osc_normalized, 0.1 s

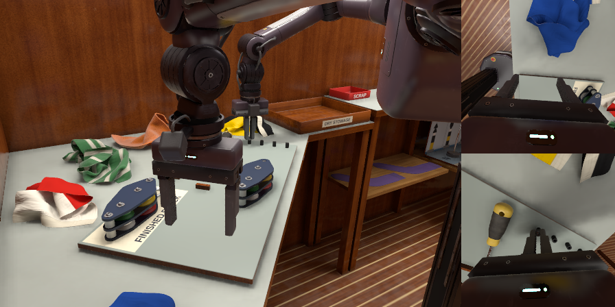R 478 -326 46, 0 0 -100, -82 -57 0, 8. L 385 346 147, 0 0 -100, 100 1 0, 79. Base. Camera 223 736 416, 27 -89 -37, -96 -29 0

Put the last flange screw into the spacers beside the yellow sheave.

[0.000, 0.000, 0.000, 0.000, 0.000, 0.000, 1.00, 0.000, 0.000, 0.000, 0.000, 0.000, 0.000, -0.44, 0.000, 0.000, 0.000]
